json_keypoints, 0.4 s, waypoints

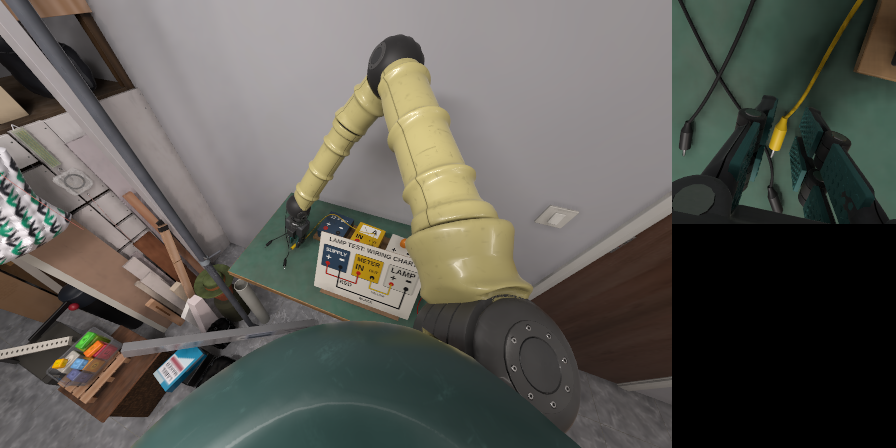R 701 -228 40, 18 8 -98, -89 -41 -20, 24. Base. Head -34 49. Camera 116 -43 815, 55 -37 -75, -55 -83 0
{"arm": {"points": [679.1, -238.1, 157.5, 721.0, -219.3, 44.4, 681.5, -237.5, 35.4]}, "base": [0.0, 0.0, 0.000], "head": [-0.586, 0.850]}

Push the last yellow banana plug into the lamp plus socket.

{"arm": {"points": [681.9, -235.9, 136.0, 724.2, -218.0, 22.9, 684.4, -235.6, 14.0]}, "head": [-0.584, 0.850]}
